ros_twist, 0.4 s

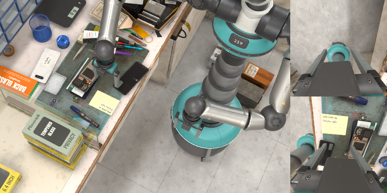R 295 -409 80, 0 0 -100, 0 -100 0, 80. L 337 -35 75, 0 0 -100, 0 -100 0, 80. Camera 994 47 1728, -39 -16 -91, -46 89 4

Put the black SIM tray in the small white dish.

right_twist: {linear: {x: -0.008, y: -0.061, z: 0.001}, angular: {x: -0.01, y: -0.01, z: -0.24}}
right_gripper: {position: 0.080}
left_twist: {linear: {x: 0.000, y: 0.000, z: 0.000}, angular: {x: 0.00, y: 0.00, z: 0.00}}
left_gripper: {position: 0.080}
